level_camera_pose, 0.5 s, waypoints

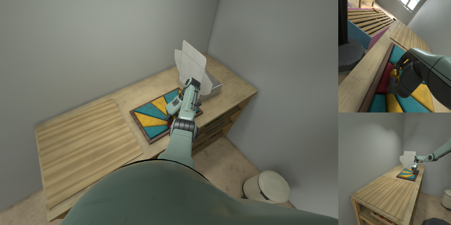R 34 817 528, 0 100 0, -89 0 -46, 14, tips 23 33 129, 24 78 131, 8 54 76, -13 52 68. Base. Camera 872, 0 82 58, 100 0 0
R508704382500600500411500454014t500500500i500500500m500500500r500500500 B500500500

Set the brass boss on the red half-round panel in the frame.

R508706382500600500411500454000t500507497i502490496m500499501
